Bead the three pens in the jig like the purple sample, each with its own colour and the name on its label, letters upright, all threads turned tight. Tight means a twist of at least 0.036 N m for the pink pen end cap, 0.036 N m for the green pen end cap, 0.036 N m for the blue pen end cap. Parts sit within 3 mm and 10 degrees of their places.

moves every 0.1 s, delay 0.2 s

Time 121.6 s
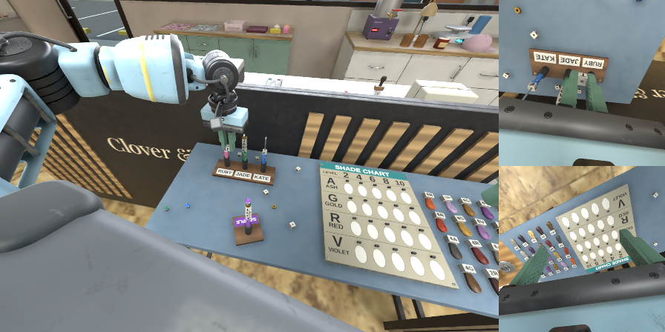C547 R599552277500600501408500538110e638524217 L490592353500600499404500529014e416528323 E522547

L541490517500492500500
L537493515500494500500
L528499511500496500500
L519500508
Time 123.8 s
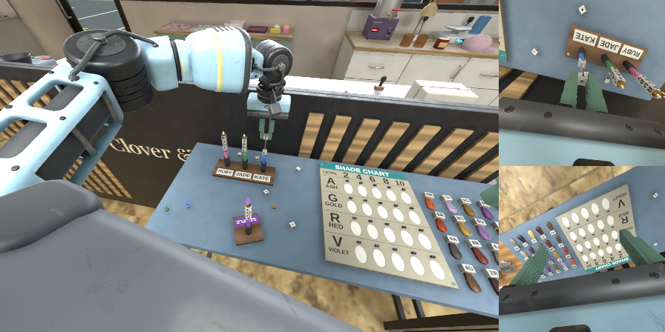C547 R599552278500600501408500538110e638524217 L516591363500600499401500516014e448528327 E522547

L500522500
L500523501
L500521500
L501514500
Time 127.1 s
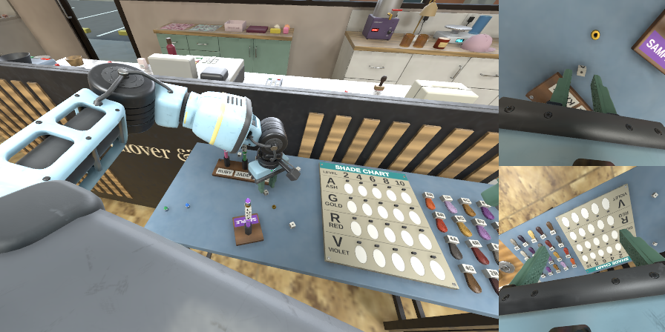C547 R599552277500600501408500538110e638524217 L517627339500600500414500449031e446541328 E522547

L500514501500500500479
hold
L500501500
hold
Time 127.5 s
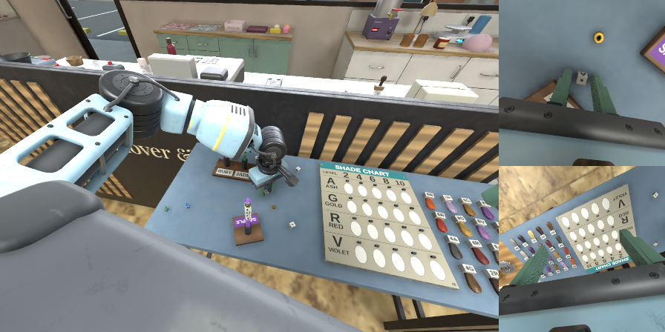C547 R599552277500600501408500538110e638524216 L517632339500600500414499449031e448543328 E522547

hold
hold
hold
hold
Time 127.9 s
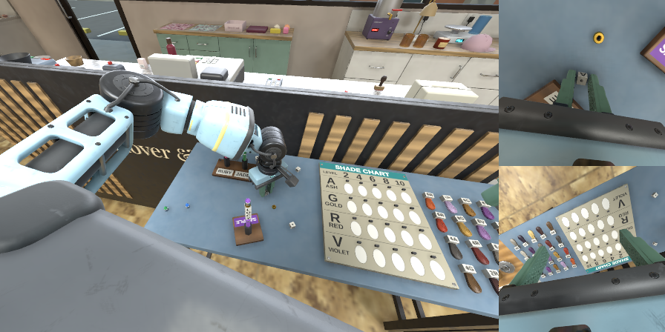C547 R599552277500600501408500538110e638524217 L517632339500600500414500449015e448544328 E522547

hold
L500487500500502500500
L500473501500504500500
L500462503500509500500
L500459505500514500500
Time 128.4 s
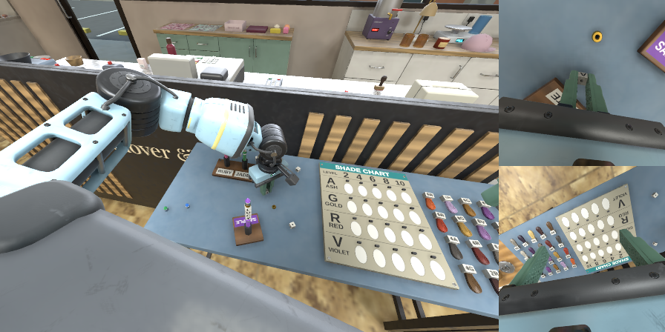C547 R599552277500600501408500538110e638524216 L517628339500600500413500451014e447542328 E522547

L500457508500517500500
L499457511499517500500
L499458515499517500500e497480497
L499460518500517500500
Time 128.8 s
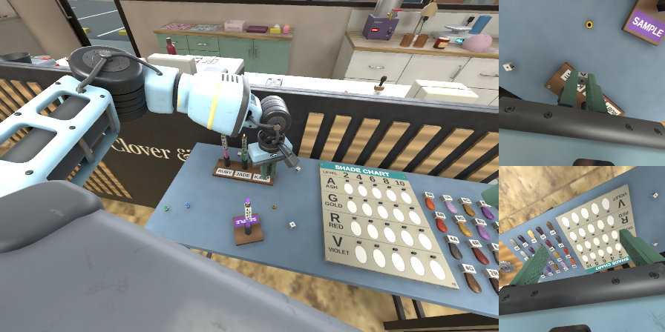C547 R599552277500600501408500538110e638524217 L517610342500600500404500471014e444534328 E522547

L499462522501517500500
L499465526500517501500
L499470529500516501500
L499478529500514500500
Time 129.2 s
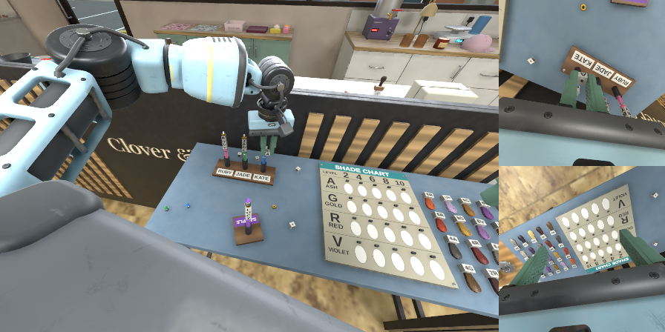C547 R599552277500600501408500538110e638524217 L516591353500600500400500499014e444526327 E522547

L499490524500510500500
L499499517501505500500
L500503509501502500500
hold
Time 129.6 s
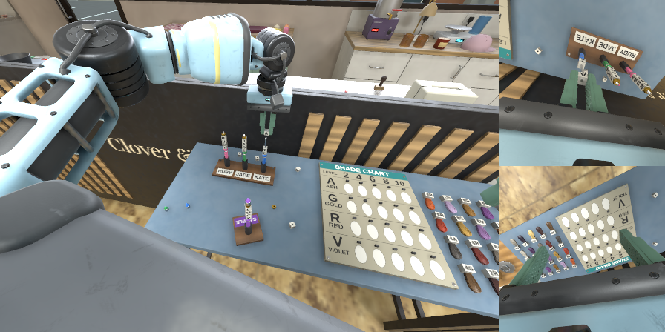C547 R599552277500600501408500538110e638524217 L516585362500600499401500515014e447526326 E522547

hold
hold
L500501500
L500503499
L500505499
